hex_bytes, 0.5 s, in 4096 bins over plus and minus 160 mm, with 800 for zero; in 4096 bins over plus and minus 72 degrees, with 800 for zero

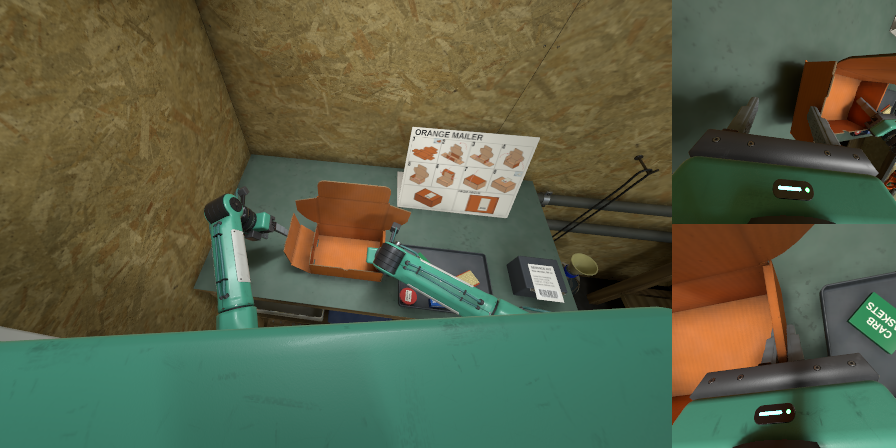R 156 819 392, 7 88 47, 99 0 -13, 9. L -197 735 428, 43 88 18, 90 -42 -12, 73. Base. Head -3 58. Camera 852, 0 84 54, 100 0 0

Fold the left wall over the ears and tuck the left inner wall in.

8027FC8047F47FB7FFFFF7D3A1A8967818677DA30C800800800800800
